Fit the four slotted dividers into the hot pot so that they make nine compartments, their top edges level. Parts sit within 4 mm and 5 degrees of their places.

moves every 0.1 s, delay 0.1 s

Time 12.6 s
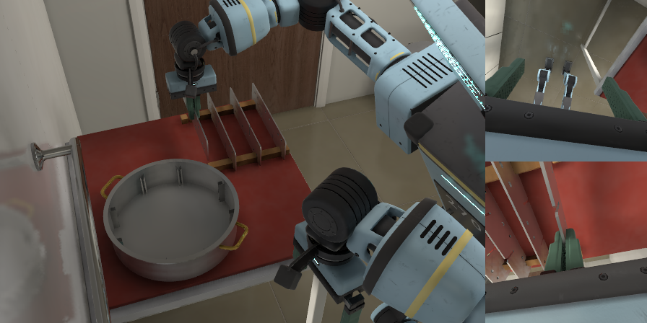C545 R466718503499600501405500470003e539653523 L527684354500600500454500589110e588640307

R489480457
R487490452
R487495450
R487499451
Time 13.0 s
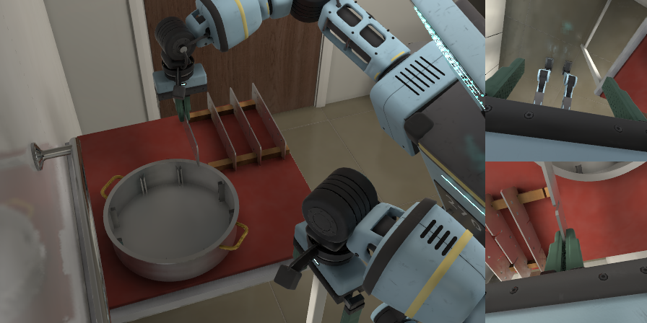C545 R461710484500600501405500469000e531644510 L527684353500600500454500589110e588640307

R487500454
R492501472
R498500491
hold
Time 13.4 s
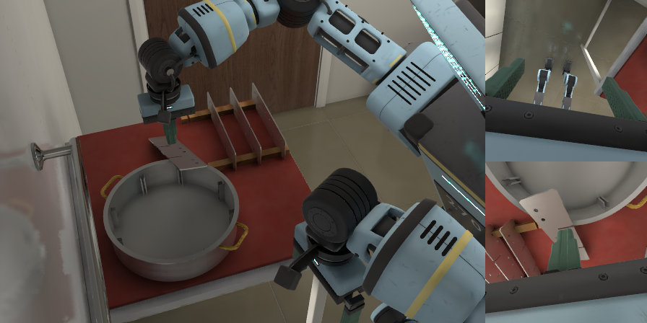C545 R456710468500600501405500469000e526641501 L527684353500600500454500589110e588640307

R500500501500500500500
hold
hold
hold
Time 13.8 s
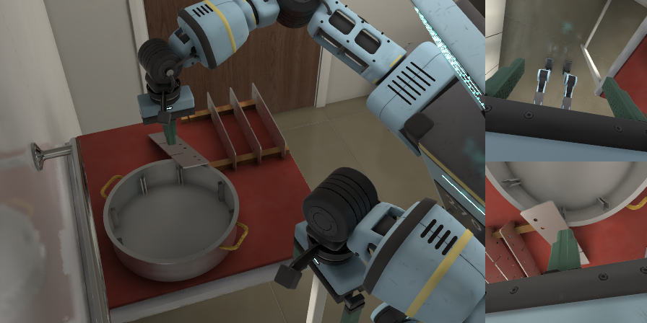C545 R457710468500600501405500469000e525641500 L527684353500600500454500589110e588640307

R500501502499500500540
R500504509497499500540
R499508517494497501540
R499512527490496501540
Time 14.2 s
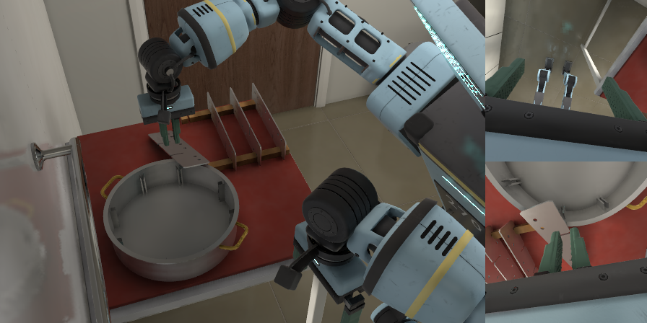C545 R456711471499600498405499468028e527644504 L527684353500600500454500589110e588640307

R498515533487495501540
R498517535486494501540
R498518533485493501527
R499522528486494500500
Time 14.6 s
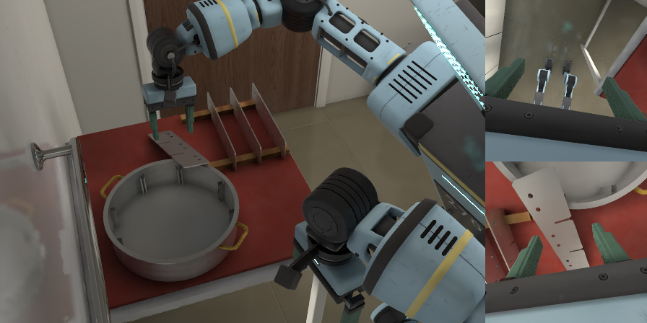C545 R456718485499598479408491461085e531656517 L527684353500600500454500589110e588640307

R499527523487495501500
R499526512491496501500
R500520501495498500500
R500510496
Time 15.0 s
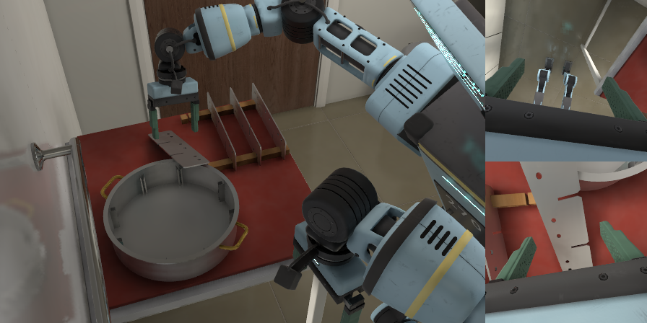C545 R456729493500593463411483457091e531663519 L527684354500600500454500589110e588640307

R500503498
hold
hold
R500507497
